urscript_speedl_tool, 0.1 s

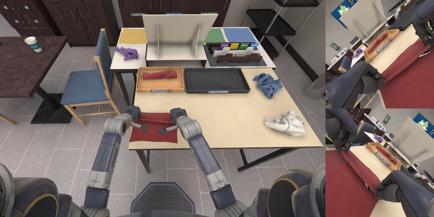R 59 672 369, -3 99 17, -22 -17 96, 0, tips 14 39 126, 20 51 126, 4 50 127, -12 47 122, -28 49 109. L -137 669 382, 3 98 17, -19 17 -97, 0, tips 17 -44 125, 22 -57 127, 4 -49 127, -13 -47 121, -27 -49 109. Base. Head 0 56. Camera 706, 0 83 56, 100 0 0

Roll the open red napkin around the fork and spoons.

speedl(in_tool([0.004, -0.015, 0.025, 0.13, 0.04, 0.00]), a=5) # right
rq_move(255) # right
set_thumb([0.000, 0.000, 0.000]) # right
set_index([0.000, 0.000, 0.000]) # right
set_middle([0.000, 0.000, 0.000]) # right
set_ring([0.000, 0.000, 0.000]) # right
set_little([0.000, 0.000, 0.000]) # right
speedl(in_tool([0.002, 0.019, 0.018, 0.00, 0.00, 0.00]), a=5) # left
rq_move(255) # left
set_thumb([0.000, 0.000, 0.000]) # left
set_index([0.000, 0.000, 0.000]) # left
set_middle([0.000, 0.000, 0.000]) # left
set_ring([0.000, 0.000, 0.000]) # left
set_little([0.000, 0.000, 0.000]) # left
set_base([0.000, 0.000, 0.00])
set_head([0.00, 0.00])
